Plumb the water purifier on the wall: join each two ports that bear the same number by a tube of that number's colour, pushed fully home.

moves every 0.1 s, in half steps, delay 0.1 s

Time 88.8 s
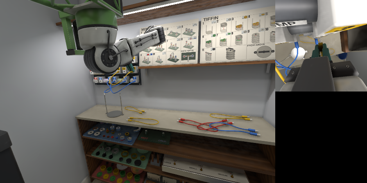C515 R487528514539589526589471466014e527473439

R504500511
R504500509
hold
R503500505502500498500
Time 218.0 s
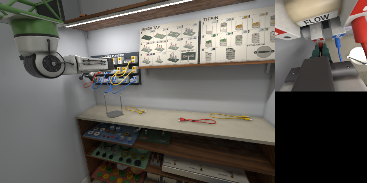C515 R390550555514580559593510464014e446508463

R519500528
R520500526
R520500526
R518500524
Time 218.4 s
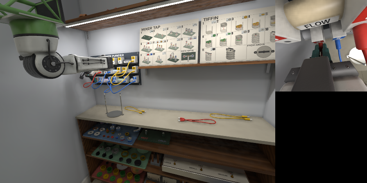C515 R391550556513581557593510465014e446506464

R509500516507502497500
R503500507509502498500
R501500504
hold
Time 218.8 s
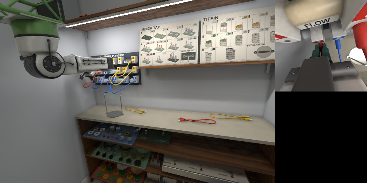C515 R391550556514580558593510464014e446507464

hold
R500500500500500500500
hold
hold
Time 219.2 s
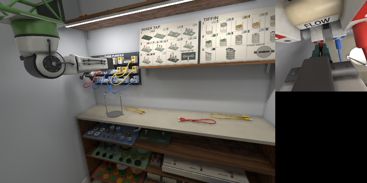C515 R391550556514580558593510464014e446507464

hold
R500500500500500500510
R498500500500500500507
hold
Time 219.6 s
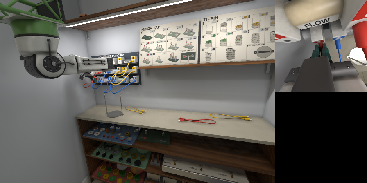C515 R391550556514580558593510464014e446507464

hold
R500496498500500500510
R498476487499498496500
R493450472495498495500
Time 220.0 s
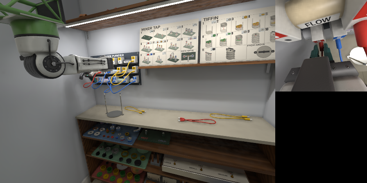C515 R390550555514580558593510464021e446507464

R490420455488494490500e502438500
R492400444483488484500e498418500
R507400428483478484500e524420482
R527416413481468490500
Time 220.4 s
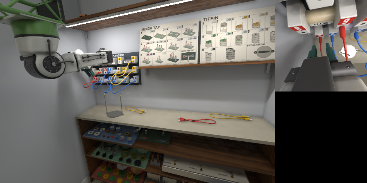C515 R389532545517584552596499471034e446496464

R547446403484462501500
R558478397486460510500
R569502395489462514500e614528403
R570514397492464519500e610546391
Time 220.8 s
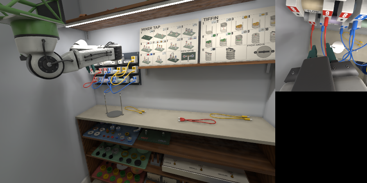C515 R400523525502589546600498498034e464490452

R572524398492468519500e602560381
R574530400494470519500e585564376
R574532400497472518500
R574534400497472516500
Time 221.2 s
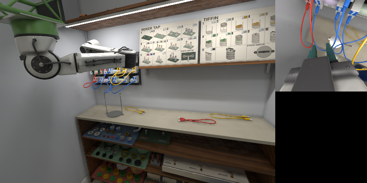C515 R415528504480589541597512521034e485501428

R573536402500474512500
R575538404502476511500
R578540409505478505500
R581544414508478501500e501560364
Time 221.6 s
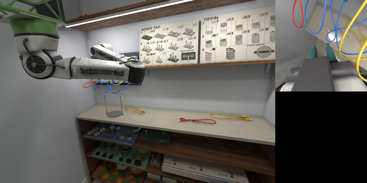C515 R432536484466586537590519539034e495516399

R584552420513476498500e486562367
R589558429515474495500e474564377
R590566444518472493500
R591572458518472493500
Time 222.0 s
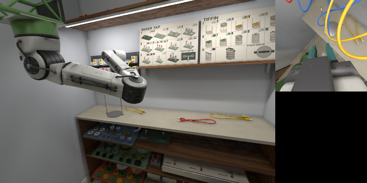C515 R450547468461583539582513556034e493530371

R593578471516470493500
R594580479511468494500
R590578486507470497500
R583570489504474499500e499506508
